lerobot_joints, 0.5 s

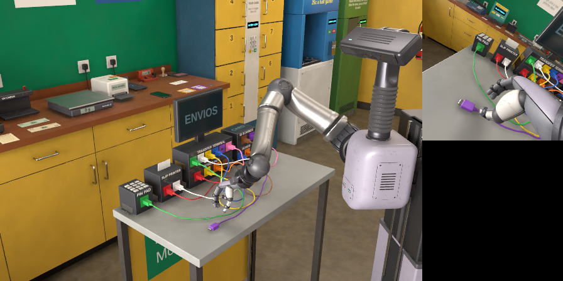R joints 128 25 41 119 68 68 -23, 505 -88 920, 28 20 -94, 56 -83 0, 26, tips 12 20 104, 20 59 105, 5 59 105, -9 34 56. Torso joints 742. Base. Camera 584 1110 1617, -4 -93 -36, -100 5 -1
{"j1.pos": 128.5, "j2.pos": 24.5, "j3.pos": 41.1, "j4.pos": 119.1, "j5.pos": 68.0, "j6.pos": 67.8, "j7.pos": -22.5, "grip.pos": 33, "thumb_x.pos": 12.2, "thumb_y.pos": 19.8, "thumb_z.pos": 104.2, "index_x.pos": 19.6, "index_y.pos": 58.6, "index_z.pos": 105.4, "middle_x.pos": 5.5, "middle_y.pos": 58.6, "middle_z.pos": 104.9, "ring_x.pos": -8.5, "ring_y.pos": 33.8, "ring_z.pos": 55.7, "t1.pos": 741.8, "forward.pos": 0.0, "left.pos": 0.0, "turn_left.pos": 0.0}

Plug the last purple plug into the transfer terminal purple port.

{"j1.pos": 125.9, "j2.pos": 23.0, "j3.pos": 40.6, "j4.pos": 117.5, "j5.pos": 65.8, "j6.pos": 66.9, "j7.pos": -21.1, "grip.pos": 33, "thumb_x.pos": 12.3, "thumb_y.pos": 20.2, "thumb_z.pos": 104.3, "index_x.pos": 20.0, "index_y.pos": 59.4, "index_z.pos": 105.0, "middle_x.pos": 5.8, "middle_y.pos": 58.5, "middle_z.pos": 104.8, "ring_x.pos": -8.5, "ring_y.pos": 33.9, "ring_z.pos": 55.7, "t1.pos": 741.7, "forward.pos": 0.0, "left.pos": 0.0, "turn_left.pos": 0.0}
